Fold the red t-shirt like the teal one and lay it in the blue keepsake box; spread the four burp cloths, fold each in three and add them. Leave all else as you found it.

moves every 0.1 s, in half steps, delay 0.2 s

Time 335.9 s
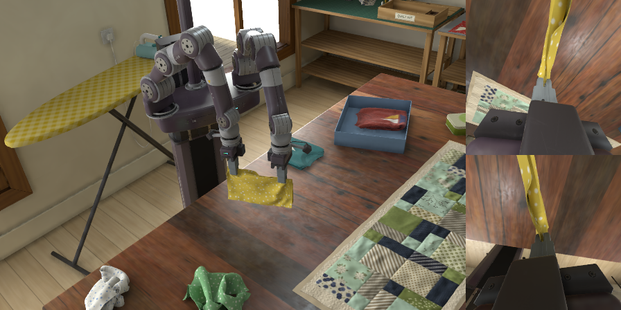C534 R483756596500600499463499407003e465633615 L526755580500600500537500593003e518648629

B480561499
B480563499
B479566499
B478568499
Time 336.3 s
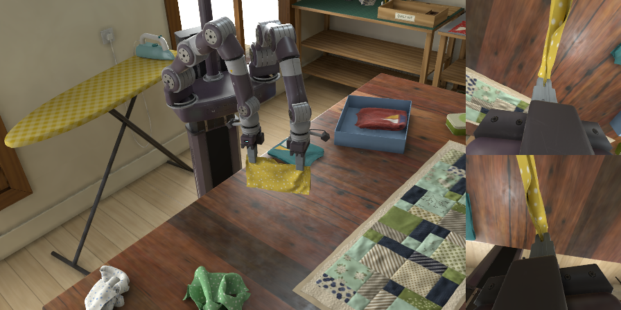C534 R502756614500600499463499407003e484633633 L545755597500600500537500593003e537648647

B478571498
B478572498
B477573499
B476574499
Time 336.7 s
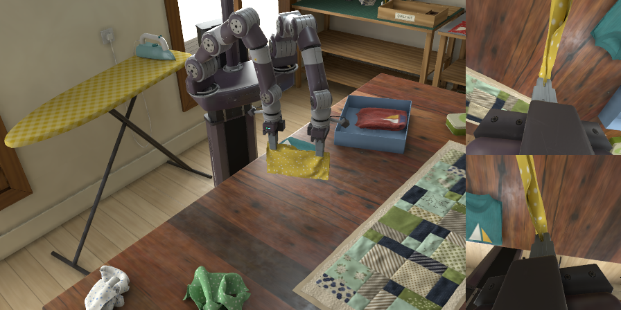C534 R523756635500600499463499407003e506633654 L567755618500600500537500593003e559648667

B476574499
B477573499
B477573499
B477573498
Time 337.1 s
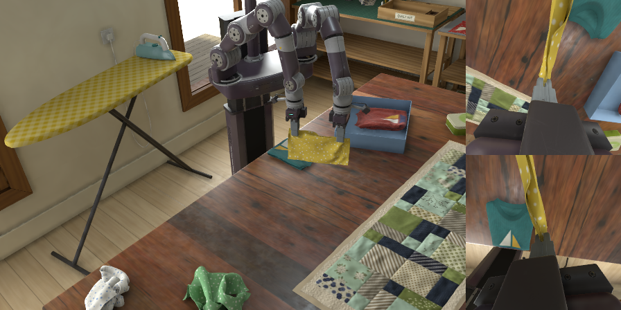C534 R547756657500600499462499407003e530633676 L590755640500600500538500593003e583648690

B478570498
B478569499
B478568499
B479566499
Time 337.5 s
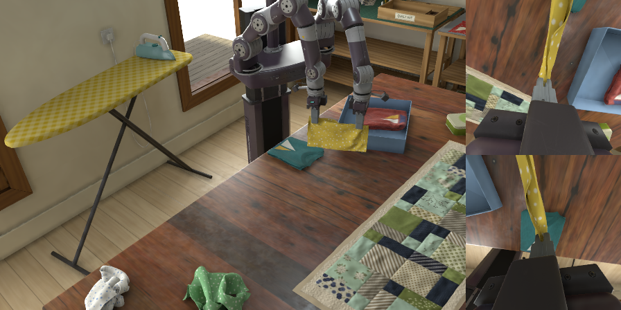C534 R570756678500600499462499408003e552633698 L613755661500600500538500592003e605648711

B480562499
B481559499
B483555499
B484553499
